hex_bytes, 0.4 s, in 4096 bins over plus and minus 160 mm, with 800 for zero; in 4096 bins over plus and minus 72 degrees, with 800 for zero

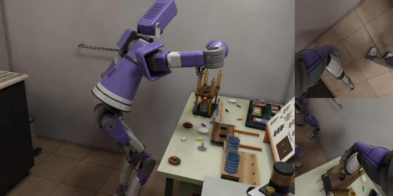R 356 472 1648, 0 100 0, -28 0 96, 16, tips 14 29 125, 24 58 126, 6 63 125, -10 43 56. L -199 1027 1923, -25 59 -76, -7 -80 -60, 96, tips 15 12 123, 21 -106 124, 4 -106 125, -13 -107 122. Base. Camera 1512, 2 37 93, 100 -5 0

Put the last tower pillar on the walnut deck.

83080282C80C8077FFFCA800800800800800800800800800800800800800800800800800800000800800800800800800800800800800800800800800800
